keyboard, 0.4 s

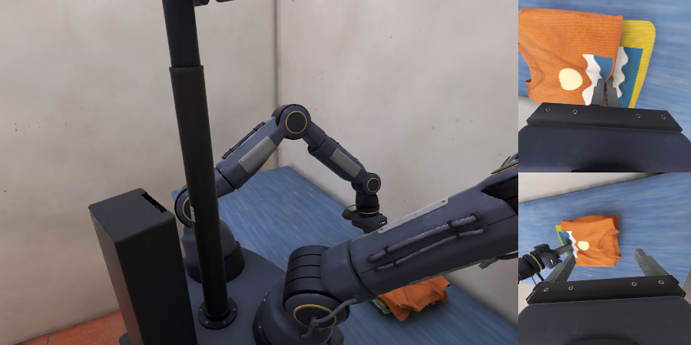R 480 480 597, -13 95 28, 37 31 -88, 110. L 337 644 782, 11 97 -23, -41 26 87, 3. Base. Camera 731, -2 42 91, 100 4 0

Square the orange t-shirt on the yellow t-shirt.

L> a9 w15 k2 q1 l1 x2
